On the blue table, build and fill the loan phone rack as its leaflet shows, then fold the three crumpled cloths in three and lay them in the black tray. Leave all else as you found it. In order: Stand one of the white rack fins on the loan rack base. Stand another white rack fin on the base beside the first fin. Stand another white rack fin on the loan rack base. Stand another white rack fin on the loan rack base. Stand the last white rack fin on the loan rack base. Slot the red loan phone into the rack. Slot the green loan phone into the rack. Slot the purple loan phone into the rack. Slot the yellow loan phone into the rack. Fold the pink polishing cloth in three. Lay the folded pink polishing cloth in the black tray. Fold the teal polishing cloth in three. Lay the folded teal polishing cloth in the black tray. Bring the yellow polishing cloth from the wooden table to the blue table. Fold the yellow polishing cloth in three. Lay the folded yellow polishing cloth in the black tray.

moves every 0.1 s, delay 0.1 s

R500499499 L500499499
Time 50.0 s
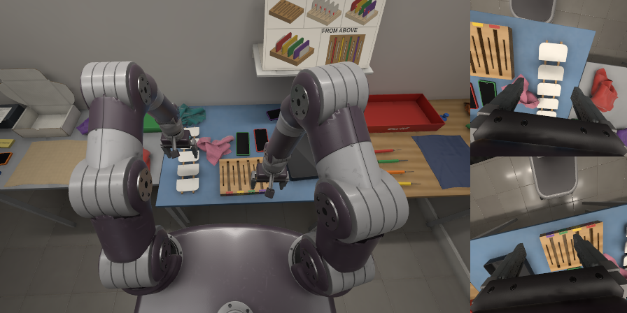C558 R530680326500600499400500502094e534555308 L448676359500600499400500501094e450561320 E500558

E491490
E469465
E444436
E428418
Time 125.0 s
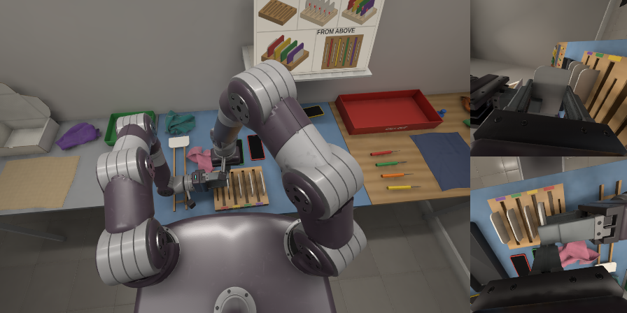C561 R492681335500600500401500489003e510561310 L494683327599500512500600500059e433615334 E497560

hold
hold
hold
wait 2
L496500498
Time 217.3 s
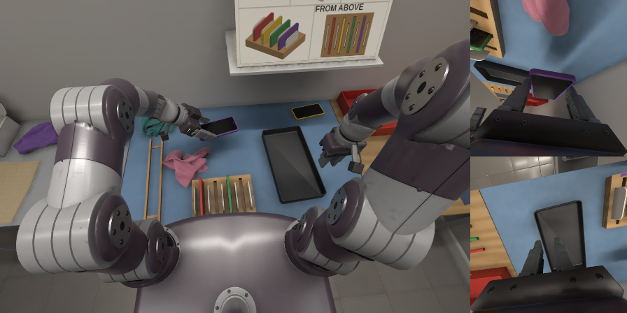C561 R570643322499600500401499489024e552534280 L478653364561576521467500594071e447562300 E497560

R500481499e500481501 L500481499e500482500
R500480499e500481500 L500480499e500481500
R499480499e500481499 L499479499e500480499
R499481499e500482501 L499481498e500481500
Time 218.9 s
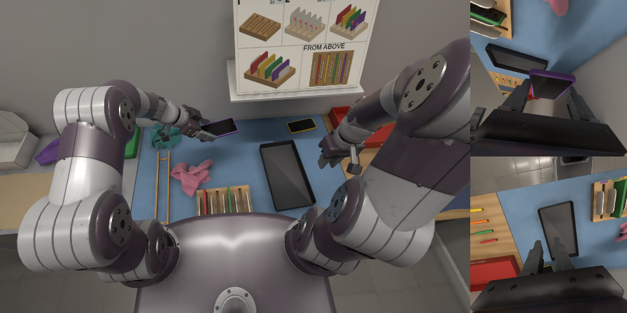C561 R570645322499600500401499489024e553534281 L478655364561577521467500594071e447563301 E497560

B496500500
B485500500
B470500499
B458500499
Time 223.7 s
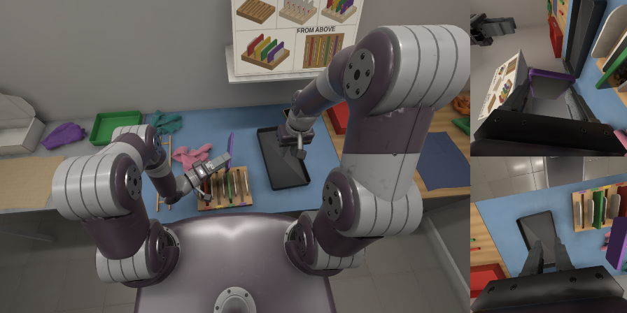C561 R542653337501600499401501489024e543539296 L493672343579507561479597516071e446599311 E497560

R464509518 L504505493493492489500
R464509516 L505505494494492490500
R465508514 L508504495495493491500
R465506509 L515502497497496494500
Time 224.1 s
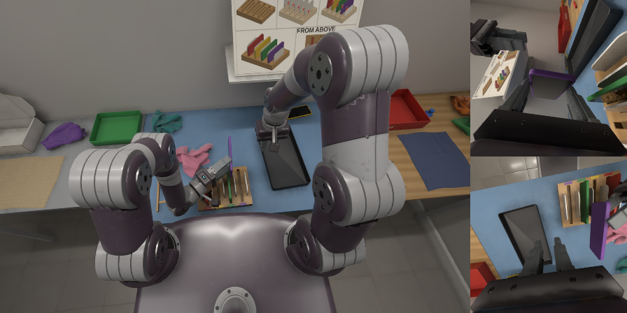C561 R527657345501600499401501489024e535544304 L494675340572502570494600504071e453606311 E497560

R466505504 L520501499499499497500
R466504500 L518499500500500499500
R468504498 L513498499
R475503497 L507498499
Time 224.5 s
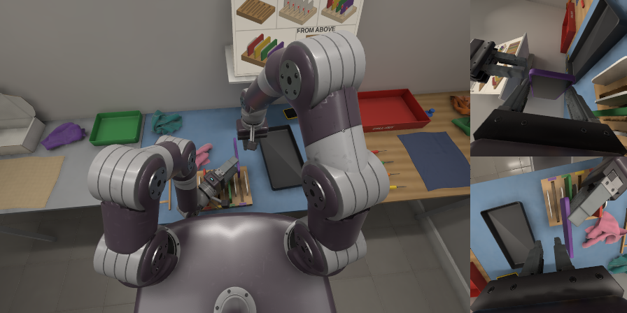C561 R512660348501600500401501489024e527548308 L501676340569500572500600500071e464608310 E497560

R482501498 L502499499
R491500498
hold
hold
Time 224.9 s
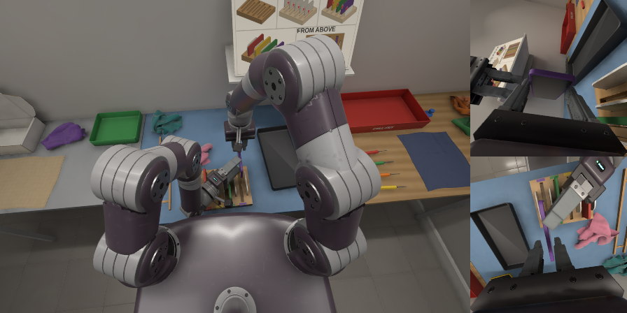C561 R504661348501600500401501489024e523550308 L503676340569500572500600500071e467608309 E497560

hold
hold
R500503499
R501507499500500500497
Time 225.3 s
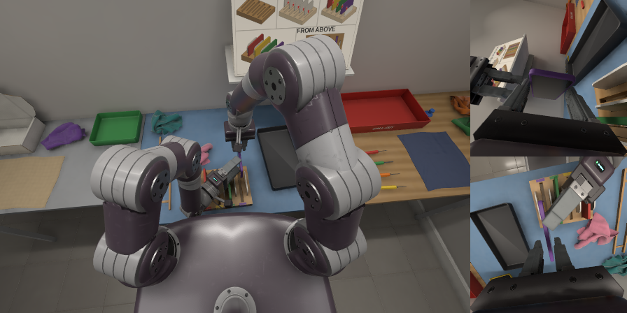C561 R504661348500600500401500489024e523550308 L503676340569500572500600500071e466608309 E497560

R501511499
R501514499
R501515499
R501515498501500500496
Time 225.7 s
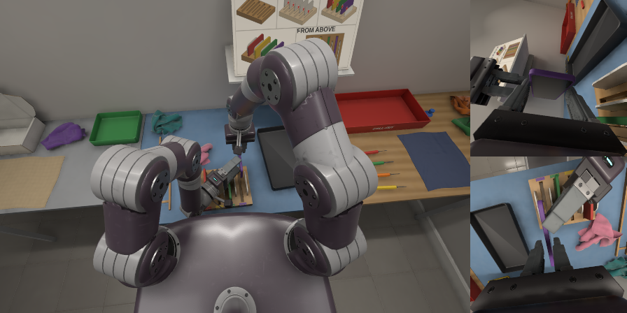C561 R504666348500600500401500489021e522553311 L503676340569500572500600500071e466608309 E497560

R500512498
R500508499
R500504499
hold
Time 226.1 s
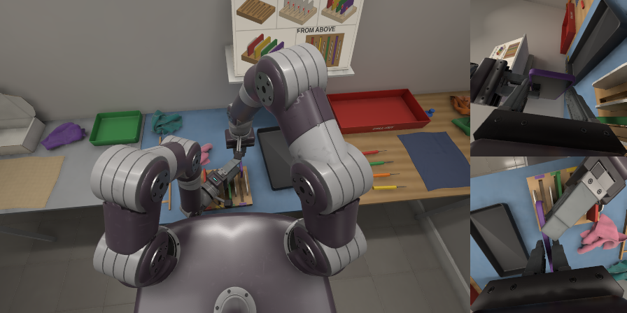C561 R505672348500600500401500489017e520556313 L503676340569500572500600500071e466608309 E497560

hold
hold
R500499499500500500483
hold
hold
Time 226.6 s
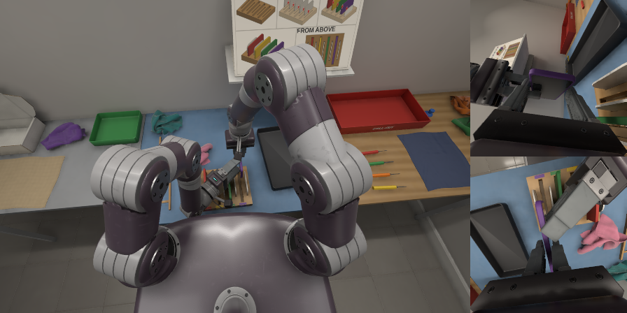C561 R504672348500600500401500489010e520556313 L503676340569500572500600500071e466608309 E497560

hold
hold
hold
L500499499500500500513
hold
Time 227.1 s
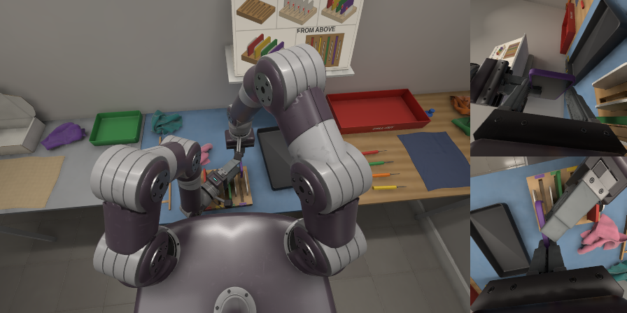C561 R504672348500600500401500489008e520556313 L503676340569500572500600500071e466608309 E497560

hold
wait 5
L501500499
hold
hold
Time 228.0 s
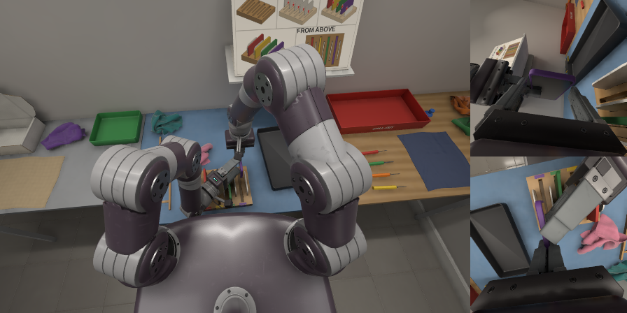C561 R504672348500600500401500489008e520556313 L503676340569500572500600500084e467608309 E497560

hold
L495499498
L489499498
L482500497
L477500497
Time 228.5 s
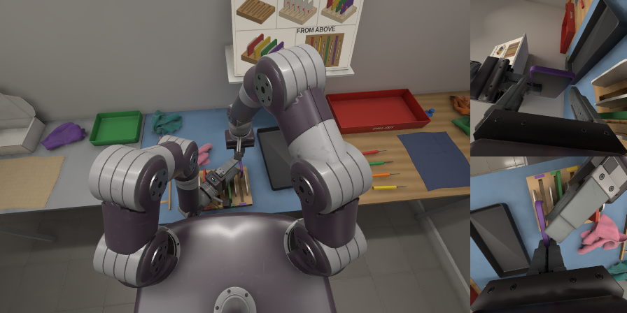C561 R504672348500600500401500489008e520556313 L501676340569500572500600500084e464608310 E497560

L478497499502502502500
R500500498 L482495501504504506500
R501504496 L488494504506507509500
R502508493 L492493506508509511500
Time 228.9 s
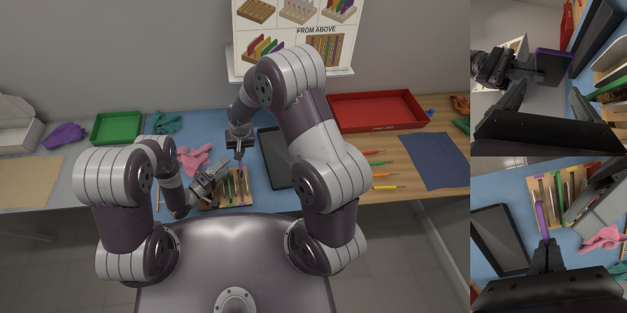C561 R505672347500600500401500489008e520556313 L492675340571501570496600503084e450607311 E497560

R502512490 L493492508508510512500
R501515489 L493492508508510513500
R501516488 L493492508508509513500
R502516488 L493492508508509512500
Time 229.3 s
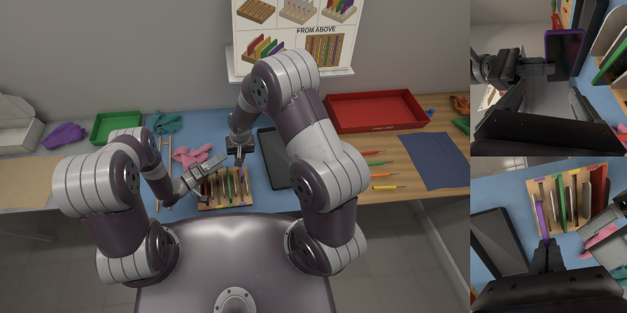C561 R505678344500600500401500489008e519559315 L488672343580507560480597516084e441599311 E497560

R502516488 L494492507508510512500
R502517487 L493492507508510513497
R501516488 L492492508508510513500
R502516488 L492493508508510512500
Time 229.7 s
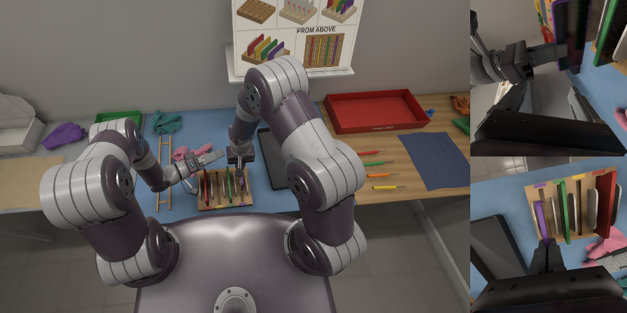C561 R505686339500600500401500489008e517563316 L485669347586515549466588532081e437591310 E497560

R502516488 L493493508509509512500
R502515489 L493493508509509512500
R501511491 L493492508508509512500
R501507493 L492492508508510513500
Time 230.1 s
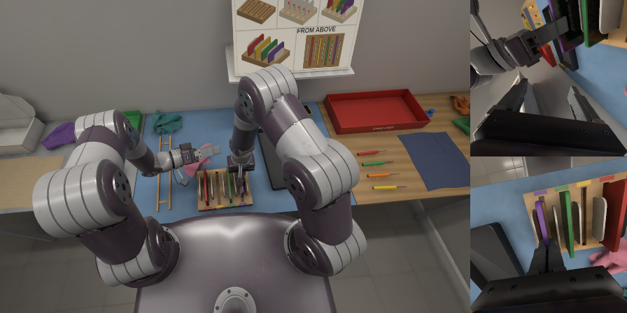C561 R506694334500600500401500489008e514569318 L482666351588525539457576549081e435585309 E497560

L492492508508510513500
L492493508508509512500
L492493508508509512500
L492493508508509513500
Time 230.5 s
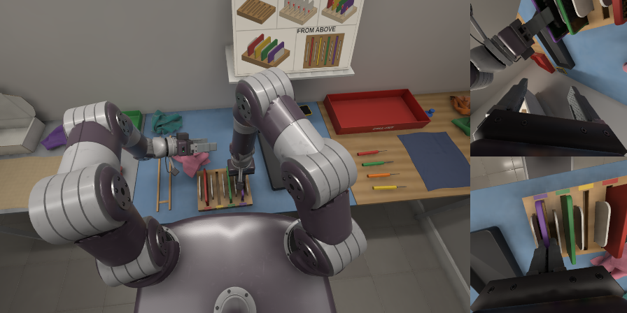C561 R506696333500600500401500489008e513570319 L478663355588538530452560564081e435579308 E497560

L492492508508510513500
L492492508508510512500
L491493508508509512500
L491493509508509512500
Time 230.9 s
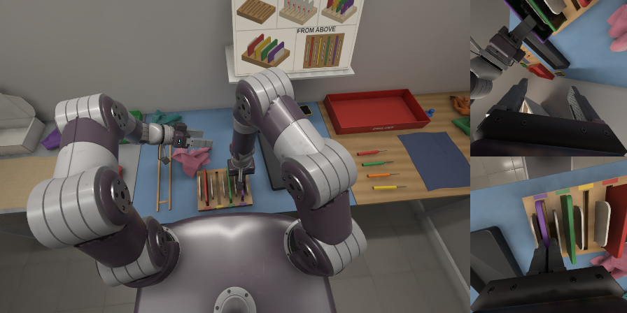C561 R506696333500600500401500489008e513570319 L474660359583551523453542578081e436574308 E497560

L491493509508509513500
L491493508508509513497
L491492509508510512500
L491492509508510512500
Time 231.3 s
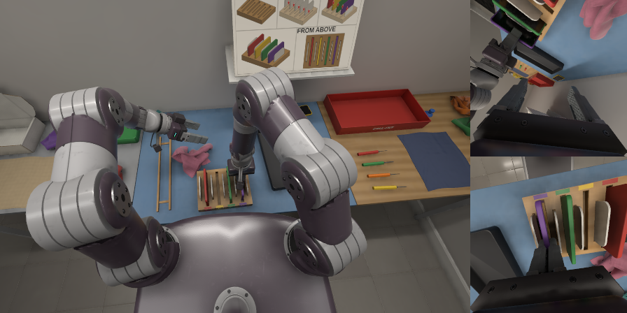C561 R506696333500600500401500489008e513570319 L469658363575563519459523588081e437569307 E497560

L491493509508509512500
L491493509508508512500
L493494506506507510500
L496495503504505506500
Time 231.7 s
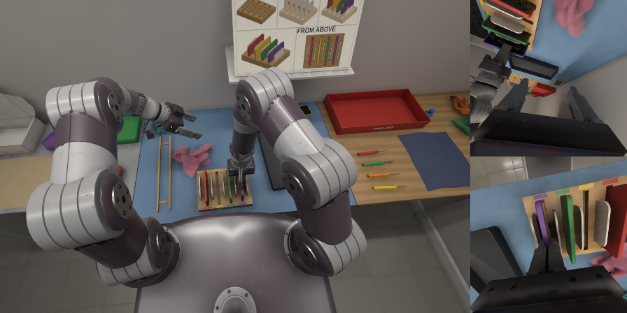C561 R506696333500600500401500489008e513570318 L465655368566573517470505595078e439566307 E497560

L499497501502502503500
hold
hold
hold
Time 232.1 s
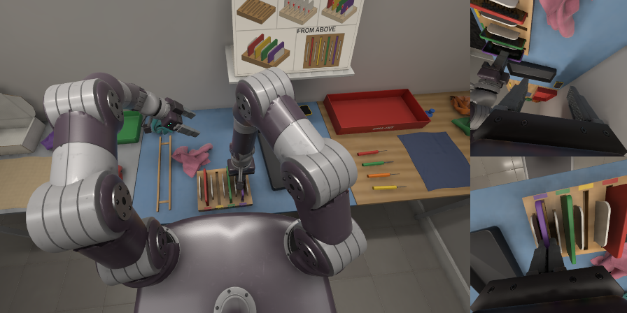C561 R506696333500600500401500489008e513570319 L464654369562577517474500596078e440565307 E497560

hold
hold
L501499498
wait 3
R501500499
R501501500
R501501501
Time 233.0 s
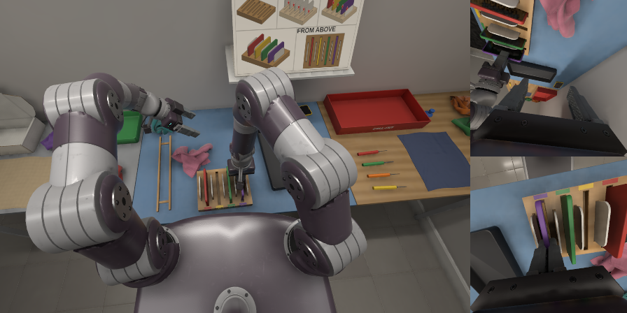C561 R506696333500600500401500489008e513570319 L464654369562577517474500596078e440565306 E497560

R501502500
R501503499
R501503498
R501503499
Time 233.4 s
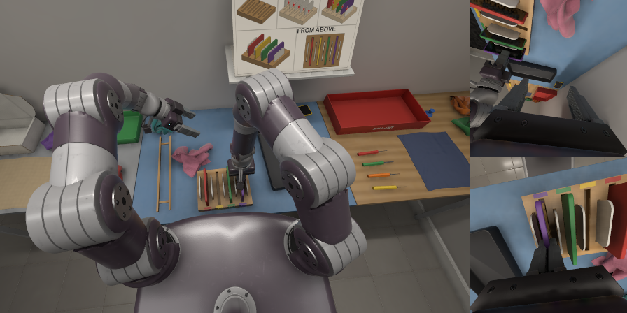C561 R506697333500600500401500489008e513572319 L464654369562577517474500596078e440565306 E497560

R501503499
R501503499
R500503499
R500503499
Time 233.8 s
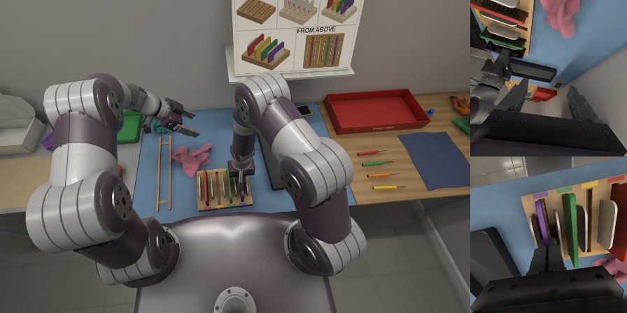C561 R506699333500600500401500489008e513573320 L464654369562577517474500596078e440565306 E497560

R501502499
R501502499
R501503499
R501503499
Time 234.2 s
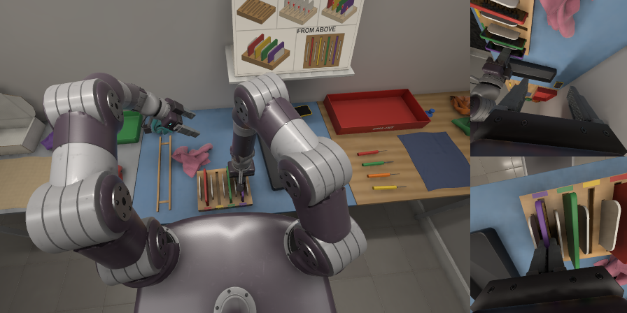C561 R506701333500600500401500489008e513575321 L464654369562577517474500596078e440565306 E497560

R501503499
R500503499
R500503499
R501499499500500500500
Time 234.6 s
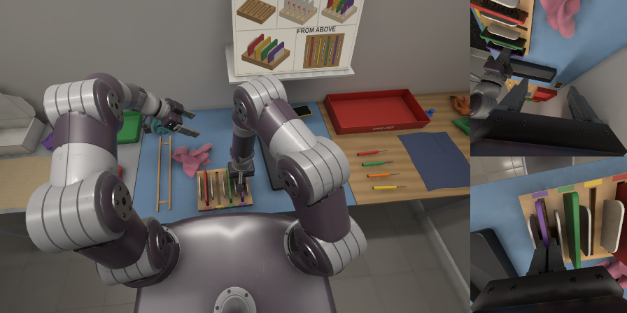C561 R506702333500600500401500489008e512576321 L464654369562577517474500596078e440565306 E497560

hold
hold
hold
hold
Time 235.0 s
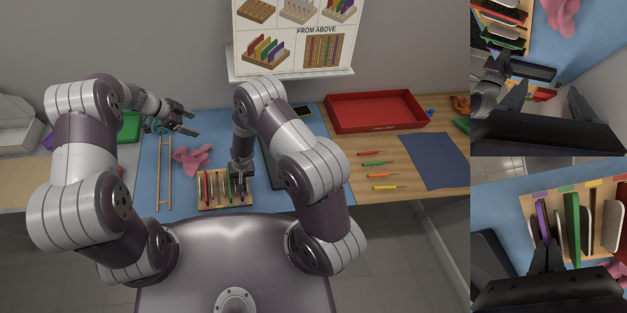C561 R506702333500600500401500489008e512576321 L464654369562577517474500596078e440565306 E497560

hold
R500499499500500500510
R500499499500500500506
hold
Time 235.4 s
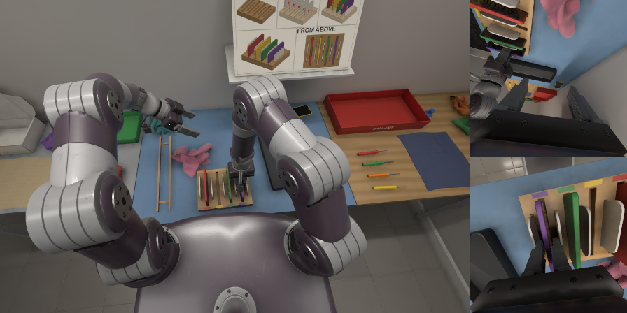C561 R506702333500600500401500489018e512576321 L464654369562577517474500596078e440565306 E497560

hold
hold
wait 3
R502500499
hold
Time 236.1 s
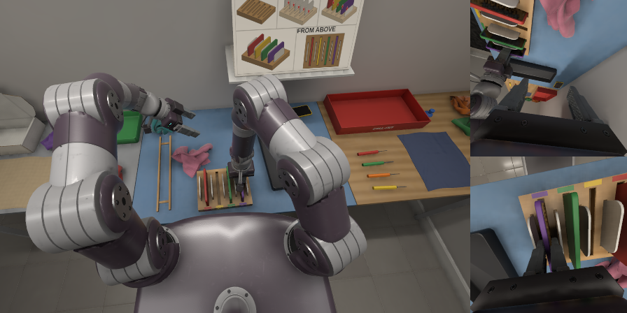C561 R506702333501600500401500489014e512576321 L464654369562577517474500596078e440565306 E497560

hold
hold
R500495499
R500489499
R501482498
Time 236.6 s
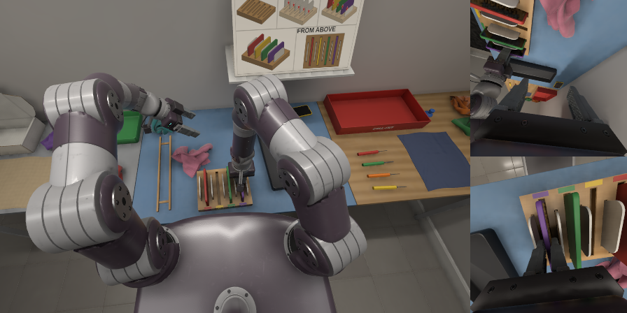C561 R506701333501600500401500489014e512576321 L464654369562577517474500596078e440565306 E497560

R502476498
R506471499
R510468500
R518464500
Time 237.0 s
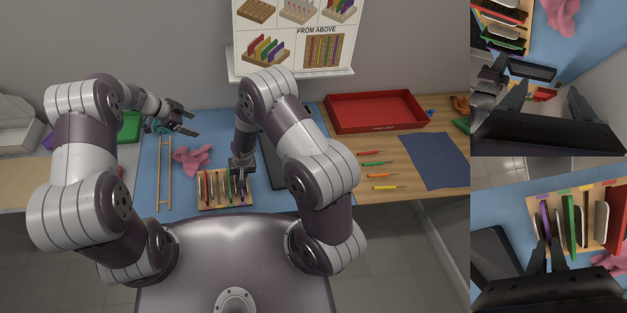C561 R507692333500600500401500489014e515567317 L464654369562577517474500596078e440565307 E497560

R525462500500500500500
R531464498
R535468495500500500503
R539473493
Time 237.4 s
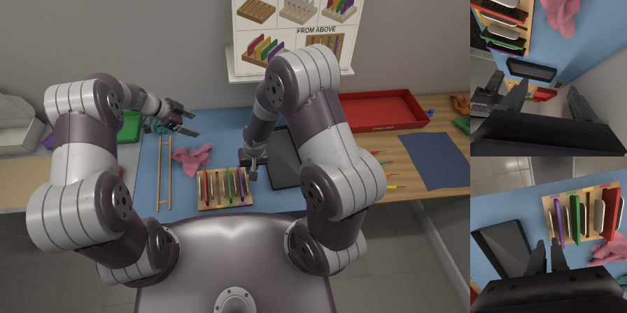C561 R517676333500600501401500489014e526553310 L464654369562577517474500596078e440565307 E497560

R542476492
R544477491
R544477490500501499503
R544477490
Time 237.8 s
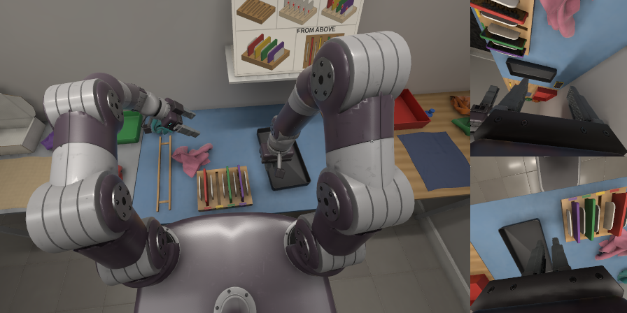C561 R534665330499600501401499489017e539544301 L464654369562577517474500596078e439565307 E497560

R543477490
R543477490
R544477490499500499503
R544477491
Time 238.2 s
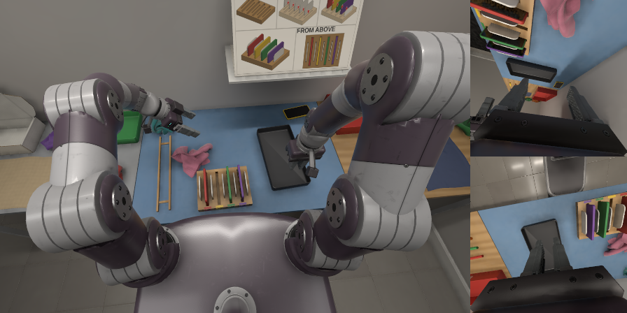C561 R552655325498600501401498490020e548537290 L464654369562577517474500596078e439565307 E497560

R541479491
R532483493500500498500
R521489494
R510494497
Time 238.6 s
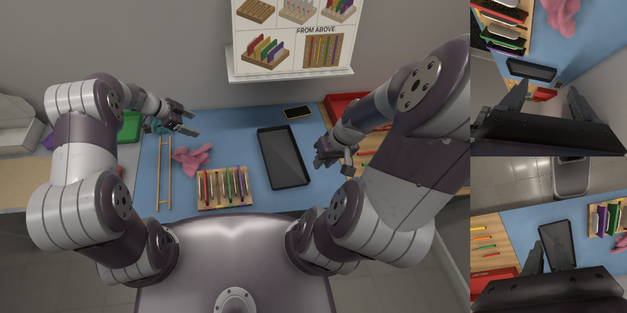C561 R568646322498600501401498490023e552534281 L464654369562577517474500596078e439565307 E497560

hold
hold
hold
R501500498
